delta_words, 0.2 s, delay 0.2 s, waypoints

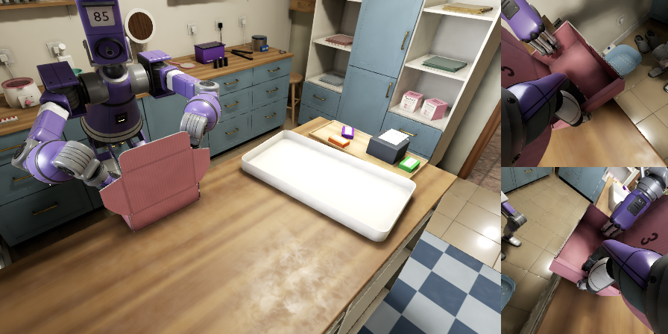R -376 636 647, -13 99 -11, 79 17 59, 9, tips 15 35 125, 21 59 126, 4 59 126, -13 60 122. L -192 649 776, 27 94 21, 74 -34 57, 7, tips 15 -37 124, 20 -59 124, 5 -59 125, -13 -58 122. Base. Camera 685, 2 60 80, 100 -3 0

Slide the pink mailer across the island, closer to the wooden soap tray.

R up 4 tipaway 0 close 9t501511496i500494498m501494497r500500499 L up 3 ccw 1 close 7t500491497i501505498m500504498r500502498 B500500500
